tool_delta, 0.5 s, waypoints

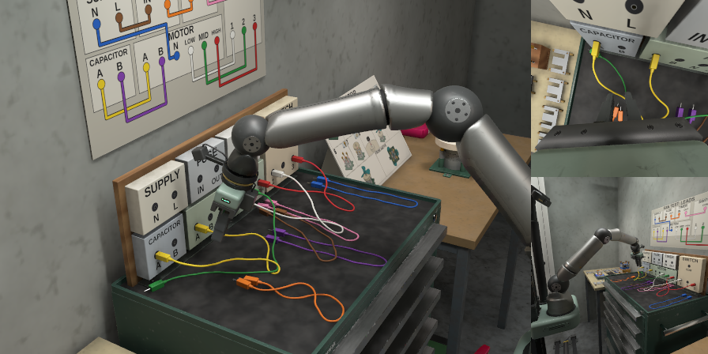R -112 662 1135, -33 94 6, 25 2 97, 20. Camera 1732, -1 43 90, 100 3 0

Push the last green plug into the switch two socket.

R515505545511524472500
